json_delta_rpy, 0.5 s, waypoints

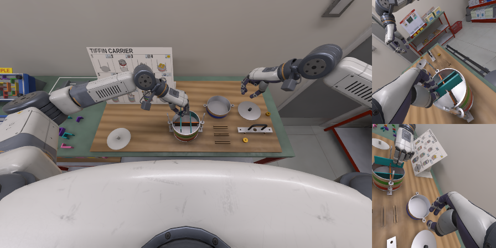R 473 -268 234, 0 1 -100, 70 72 0, 20, tips 15 29 124, 24 65 125, 6 64 125, -10 40 66, -22 39 60. L 419 24 157, -3 -8 -100, 6 99 -8, 0, tips 16 -40 124, 23 -53 125, 6 -51 125, -10 -43 56, -22 -42 51. Base. Head 0 63. Camera 113 0 649, 45 0 -89, 0 -100 0

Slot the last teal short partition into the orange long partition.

{"right": {"position": {"x": -0.2, "y": 0.3, "z": 0.4}, "rotation": {"roll": 0.0, "pitch": 0.0, "yaw": 0.8}, "grip": 0.22, "thumb": {"thumb_x": 0.0, "thumb_y": 0.1, "thumb_z": 0.0}, "index": {"index_x": 0.0, "index_y": 0.3, "index_z": 0.2}, "middle": {"middle_x": 0.0, "middle_y": 0.5, "middle_z": 0.0}, "ring": {"ring_x": -0.1, "ring_y": 0.2, "ring_z": -0.4}, "little": {"little_x": 0.3, "little_y": -0.1, "little_z": 0.0}}, "left": {"position": {"x": 0.2, "y": -0.2, "z": -30.5}, "rotation": {"roll": -0.2, "pitch": 0.2, "yaw": -0.1}, "thumb": {"thumb_x": 6.1, "thumb_y": -47.1, "thumb_z": -32.0}, "index": {"index_x": -4.8, "index_y": 23.7, "index_z": -13.3}, "middle": {"middle_x": -3.0, "middle_y": 26.7, "middle_z": -19.1}, "ring": {"ring_x": -0.1, "ring_y": -0.2, "ring_z": 0.0}, "little": {"little_x": 0.3, "little_y": 0.0, "little_z": -0.1}}, "base": {"forward": 0.0, "left": -0.5, "turn_left": 0.0}}
